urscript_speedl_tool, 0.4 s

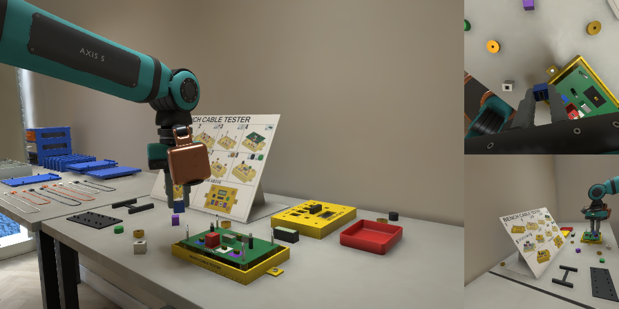R -116 184 688, -1 100 1, 96 0 29, 21. Camera 281, 0 13 99, 100 3 0

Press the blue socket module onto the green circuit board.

speedl(in_tool([-0.111, 0.045, 0.031, 0.00, 0.00, -0.99]), a=5)
rq_move(232)
